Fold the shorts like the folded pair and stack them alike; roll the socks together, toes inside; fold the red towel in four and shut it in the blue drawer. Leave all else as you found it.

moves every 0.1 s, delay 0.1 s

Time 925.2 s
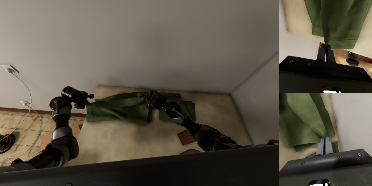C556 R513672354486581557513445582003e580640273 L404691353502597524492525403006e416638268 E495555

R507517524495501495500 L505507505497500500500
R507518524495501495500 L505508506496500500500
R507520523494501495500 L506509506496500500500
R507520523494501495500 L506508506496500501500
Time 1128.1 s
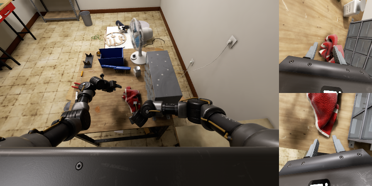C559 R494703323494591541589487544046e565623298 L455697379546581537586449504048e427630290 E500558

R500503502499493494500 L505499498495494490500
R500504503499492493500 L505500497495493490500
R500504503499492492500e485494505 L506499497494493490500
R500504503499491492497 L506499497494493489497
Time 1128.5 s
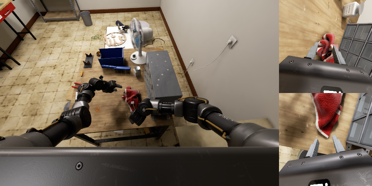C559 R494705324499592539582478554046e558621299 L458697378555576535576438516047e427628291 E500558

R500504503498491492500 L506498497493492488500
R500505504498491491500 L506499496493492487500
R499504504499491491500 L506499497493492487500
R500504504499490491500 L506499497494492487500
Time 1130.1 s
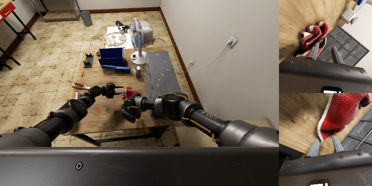C559 R494710329518591536541459582043e538616300 L465695375577550540522421557041e422624296 E500558

R500503501 L503502502500500501497e502500502
R500506501 L506505504e502497505
R501508501 L509507505e501494508
R502509502 L511507506e502493508
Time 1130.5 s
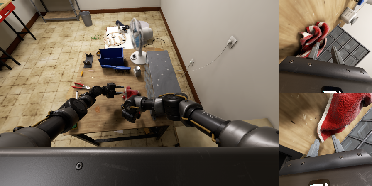C559 R494711329518591536541459582043e538616300 L466696376577550540523421557039e422623297 E500558

R502509502 L511507507e509496505
R501509501 L511506506e515500502
R501508501 L510507505e517501501
R501507501 L509507503500500500497e515500502
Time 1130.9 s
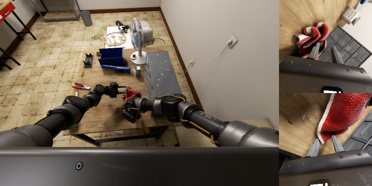C559 R494715330518591536541459582043e536617299 L471699378577550540522421557038e425622299 E500558

R500504501 L506503502
L502501501
hold
hold
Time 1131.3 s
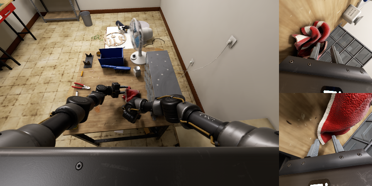C559 R494716330518591536541460582043e535617299 L473700379577550540522421557035e429622300 E500558

hold
hold
hold
hold
L499501501
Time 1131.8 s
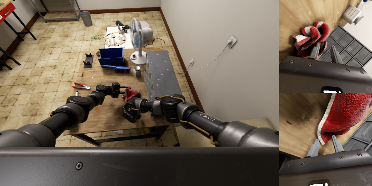C559 R494716330518592536541460582043e536617299 L473700379577550540522421557035e429622300 E500558

hold
hold
hold
R500503501500500500492 L500500501500500500495
R500503501500500500484 L500500501500500500488
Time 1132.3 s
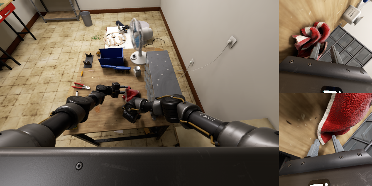C559 R494716330518592536541460582042e536617299 L473700379577550540522421557035e429621300 E500558

R500504501
R501504501501500500481 L500501500500500500494
L500500500
R500501500500500500492 L500500500500500500494
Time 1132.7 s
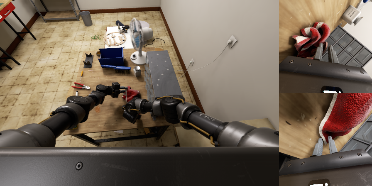C559 R495717330518592536541460582019e536617298 L473701379577550540522421556018e430621300 E500558

R500501500
R500501500
hold
hold
R500500500500500500488 L500500499500500500494
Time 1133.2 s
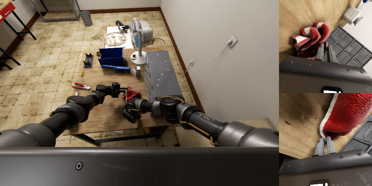C559 R495718330518592536541460582012e535617298 L473700379577550540522421556012e430621300 E500558

L500500499500500500494
hold
hold
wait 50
L501499500
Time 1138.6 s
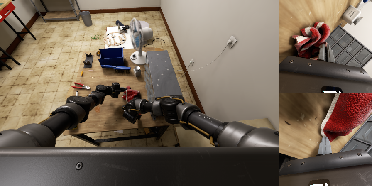C559 R495718330518592536541460582000e535617298 L473701379577550540522421556004e429621300 E500558

hold
L500500499
hold
hold
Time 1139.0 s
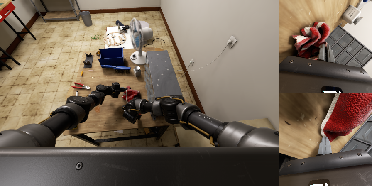C559 R495718330518592536541460582000e535617298 L473700379577550540522421557004e429621300 E500558

hold
R500495500499500501510
R501489501497500501518
R502487503495500502500
R502488503494500503521
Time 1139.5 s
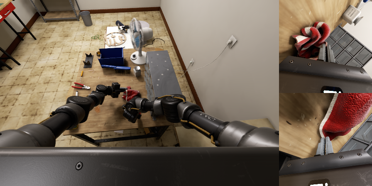C559 R495716330517592534542462582012e537617299 L473700379577550540522421556004e429622300 E500558

R501491503491500505500
R501495503489500506512
R502498504489500505500e505491509
R502499503490500504500
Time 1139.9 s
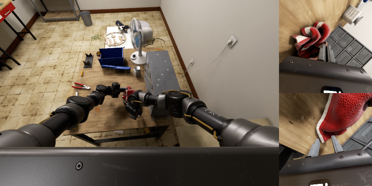C559 R495712332510597521544477587044e542613304 L473700379577550540522421556004e429622300 E500558

R501499502494500503500
hold
hold
hold
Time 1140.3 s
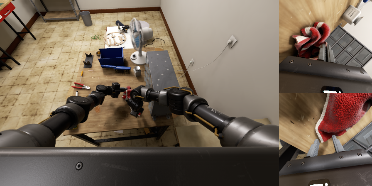C559 R496712333507599514545485588044e542612305 L473700379577550540522421556004e429622300 E500558

hold
Re501503497
Re504510493
Re507515489
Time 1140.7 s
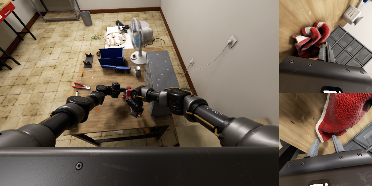C559 R496712333507599514545485588044e543614304 L473700379577550540522420556004e430621300 E500558

Re508517487
Re507517486
Re507517485
Re507517483 L500500500
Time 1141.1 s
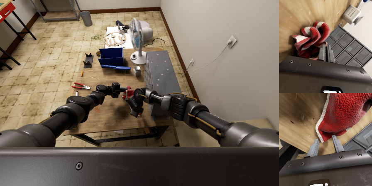C559 R496712333507599514545485588044e545619300 L473700379577550540522421556004e429621300 E500558

Re507518482
R500498503500500501500
R500497504500500501500
R501498504
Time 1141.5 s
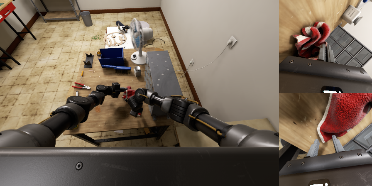C559 R495711333506599514544485588044e546621298 L473700379577550540522420556004e430622301 E500558

hold
hold
hold
R500497497502501499500
R498493492504502498500 L500500500
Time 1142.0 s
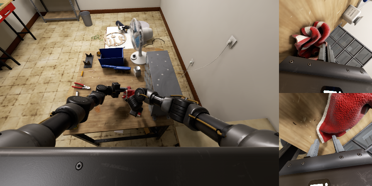C559 R495711333506599514544485588044e546621298 L473700379577550540522420556004e430622301 E500558

R495490488504502498500
R495489487504502497500
R496490486505502497500
R497491485505502497500
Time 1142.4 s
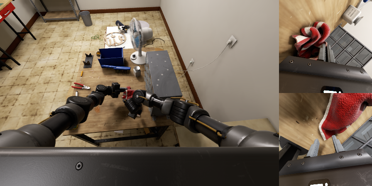C559 R493707328511597520546477586044e546624294 L473700379577550540522421556004e429622300 E500558

R500492486505503499500
R501491485506504501500
R503491483506505503500 L501500500
R502491481506506503500
